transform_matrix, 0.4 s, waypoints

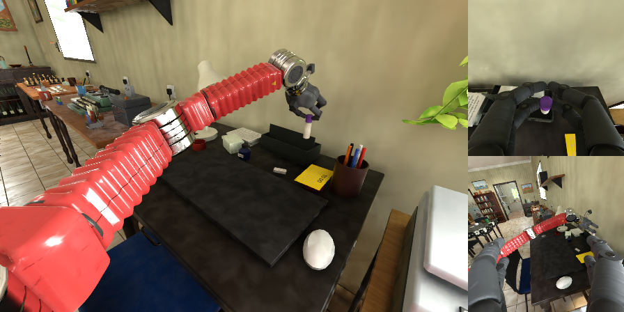R 446 -47 1184, 16 97 -17, 97 -19 -15, 126, tips 18 -74 147, 18 74 147, -18 74 147, -18 -74 147. L 860 324 963, 78 -4 -62, -5 -100 0, 1, tips 18 10 144, 18 -7 143, -18 -17 146, -18 17 146. Camera 175 61 1155, 66 59 -47, 67 -75 0
right matrix: 0.179 0.970 0.162 0.446 0.144 -0.189 0.971 -0.047 0.973 -0.150 -0.173 1.184; gripper: 0.126; thumb: 0.018 -0.074 0.147; index: 0.018 0.074 0.147; middle: -0.018 0.074 0.147; ring: -0.018 -0.074 0.147
left matrix: 0.618 -0.049 0.785 0.860 -0.032 -0.999 -0.038 0.324 0.786 -0.002 -0.619 0.963; gripper: 0.001; thumb: 0.018 0.010 0.144; index: 0.018 -0.007 0.143; middle: -0.018 -0.017 0.146; ring: -0.018 0.017 0.146

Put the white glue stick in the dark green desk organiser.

right matrix: 0.177 0.971 0.162 0.446 0.144 -0.189 0.972 -0.047 0.974 -0.149 -0.173 1.184
left matrix: 0.616 -0.050 0.787 0.861 -0.032 -0.999 -0.038 0.322 0.787 -0.002 -0.616 0.958; gripper: 0.000; thumb: 0.018 0.007 0.142; index: 0.018 -0.001 0.140; middle: -0.018 -0.001 0.140; ring: -0.018 0.001 0.139
